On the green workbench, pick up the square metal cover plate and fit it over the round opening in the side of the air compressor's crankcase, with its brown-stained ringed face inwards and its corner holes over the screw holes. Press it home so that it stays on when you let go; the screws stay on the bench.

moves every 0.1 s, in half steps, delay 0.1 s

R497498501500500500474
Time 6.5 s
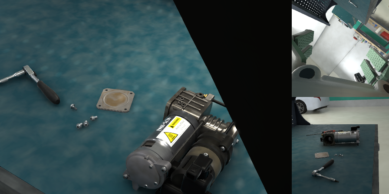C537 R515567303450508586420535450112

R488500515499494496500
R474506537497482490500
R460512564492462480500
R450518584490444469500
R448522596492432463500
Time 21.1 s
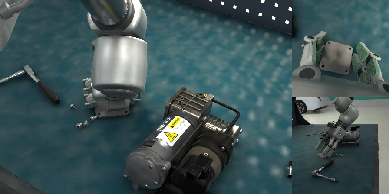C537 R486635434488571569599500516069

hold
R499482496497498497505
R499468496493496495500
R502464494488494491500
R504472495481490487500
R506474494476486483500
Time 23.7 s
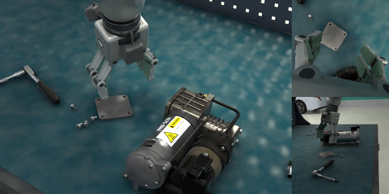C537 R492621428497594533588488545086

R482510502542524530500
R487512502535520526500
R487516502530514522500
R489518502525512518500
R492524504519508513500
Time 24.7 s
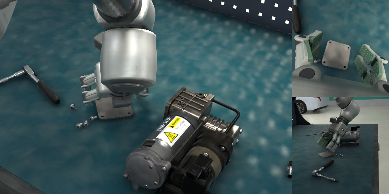C537 R487630430485571569598500522086

R499510504
R497524509
R496528511499500502500
R497520508
R499510504
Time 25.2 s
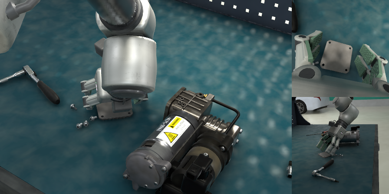C537 R487634432484571569597500522086

R498502499
hold
R499498497502500501477
hold
hold
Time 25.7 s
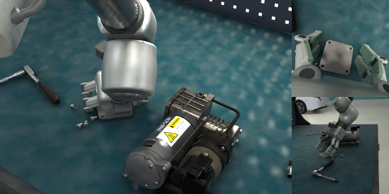C537 R487635433484571569598500522086

hold
hold
R496500501500500500500
hold
hold
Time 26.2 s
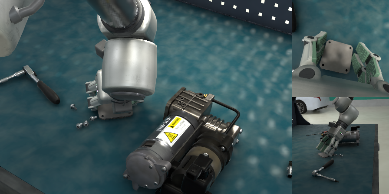C537 R487635433484571569598500522069

R498502499500500500493
R498502499500500500504
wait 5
R496474499
R496446499498500499500
R501430498491496495500
R504438495485492488500
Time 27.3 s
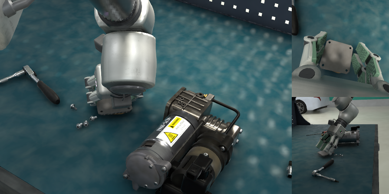C537 R487630433484571569598500522069

R506442494478488484500
R509442493473484480500
R516444491463480472500
R521446489454476464500
R526456486445470459500
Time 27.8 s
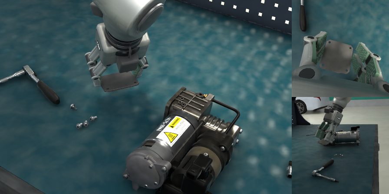C537 R489616431487585550593493536069

R531466484438466454500
R534484483437466451500
R533498484435466451500
R531518486434464453500
R531536486434464453500
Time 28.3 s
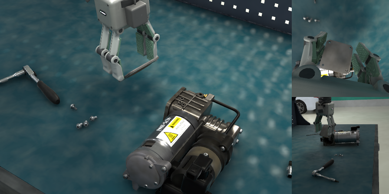C537 R496610428511599506577488563069

R530562483438466454500
R530580483443468458500
R524580486462478471500
R517564487
R508534490497498497500
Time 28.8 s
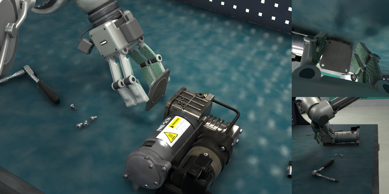C537 R504626424552578465551505586069

hold
R499498497
hold
R499496497
hold
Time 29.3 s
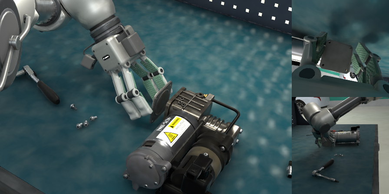C537 R505631423553577464551506586069

R499498496
R505502493498500499500
R510502491
R515502488
R521500484
R527502480
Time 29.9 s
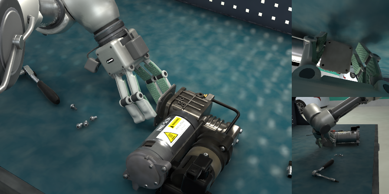C537 R508632422553576463551506586069

R523500483
R512498490
hold
hold
R505500493
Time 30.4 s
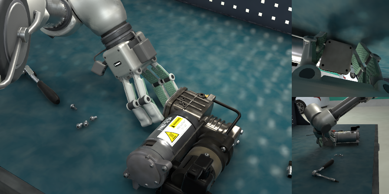C537 R511632420553577463551506586070

hold
R505500491
hold
hold
R508500490
R510502489
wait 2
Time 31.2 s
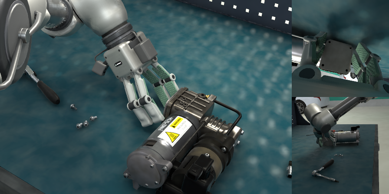C537 R511632420553576463551506586070

R508502490
hold
hold
R510502489
R513504488
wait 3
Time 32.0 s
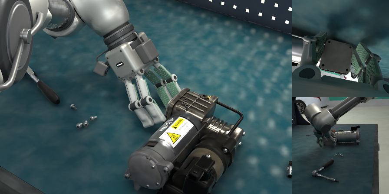C537 R512632419553576462552506585070

hold
R496494499500498500500
R485486505502500501500
R477474511509504505500
R469464514517510512500
R465468513536520524500
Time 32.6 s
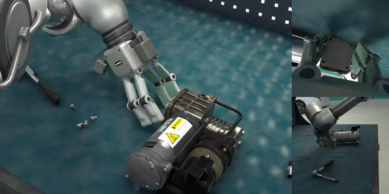C537 R510631420551578464553505585069

R464472512553530534500
R460476515562534540500
R458482517563534542500
R457490518563536544500
R457494518565536545500
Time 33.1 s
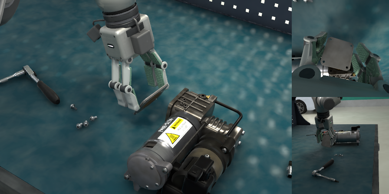C537 R501626425522597494572488568069

R457500518565536543500
R457502518563534542500
R464504517555530537500
R471506515546526532500
R477510511538522524500
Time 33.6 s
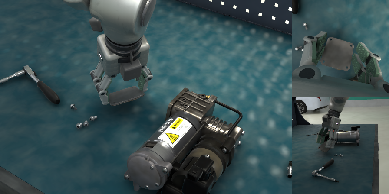C537 R490627431493590544593490536069

R485510507533518521500
R487514506527514518500
R490518505522510515500
R495524502514506509500
R498526499505502504510
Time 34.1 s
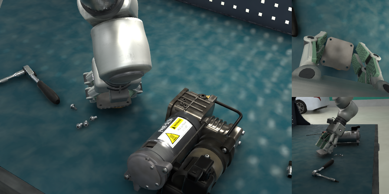C537 R486631433488573568598498519069

R501516498
R499506497
hold
hold
hold
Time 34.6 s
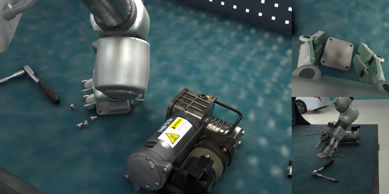C537 R486635434488571569598499518079

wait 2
R499494502500502500500
R498494506500504500500
R497496509
R497500508
R499498504
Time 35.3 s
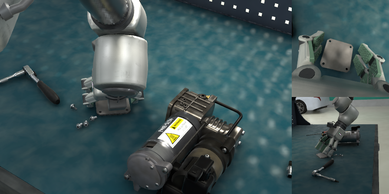C537 R486635435489571569599500516079

hold
hold
R498496499502500501481
hold
hold
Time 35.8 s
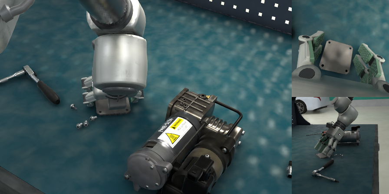C537 R486635436489571570599500516079

hold
hold
hold
hold
hold
R501482498497500497500
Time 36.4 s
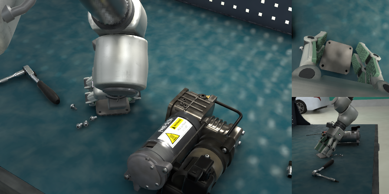C537 R486635436488571570599500517069

R501470496494498494500
R502464494488494491500
R503472492481490487500
R507474492476486483500
R510476491471484479500
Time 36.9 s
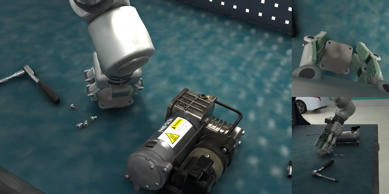C537 R487629435489578561597496523069

R516478487463480474500
R519478483454474468500
R526480482445470463500
R531484479440468459500
R533490480439468457500
